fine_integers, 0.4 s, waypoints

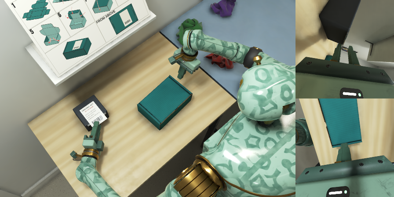R 468 -87 168, -3 26 -97, 99 11 0, 0. L 546 327 83, 70 -71 -12, 18 1 98, 22. Base. Camera 27 419 1253, 37 -27 -89, -63 -78 -3
46754,-8692,16777,-19570,-21910,-2578,0,54561,32712,8330,15419,7579,4797,2201,0,0,0

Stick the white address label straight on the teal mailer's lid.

46758,-8692,16762,-19563,-21901,-2584,26,55514,31730,8559,15475,7571,4766,2,-9,-7,1
